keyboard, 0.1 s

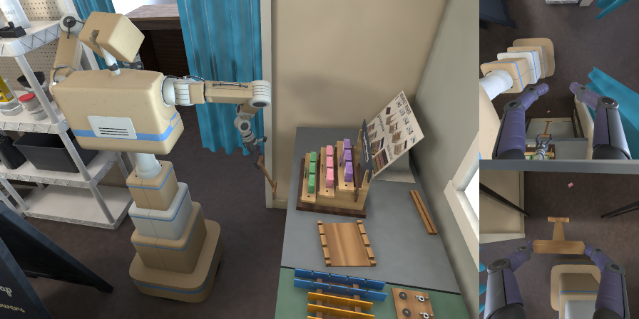R 31 970 1155, 32 95 -6, -22 1 -97, 74, tips 0 -46 146, 0 44 147. L -563 645 1428, 0 100 0, 20 0 98, 34, tips 0 26 146, 0 -25 147. Base. Camera 1813, -5 64 77, 100 8 0

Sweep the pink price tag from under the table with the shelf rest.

R> a1 f2 s1 x15
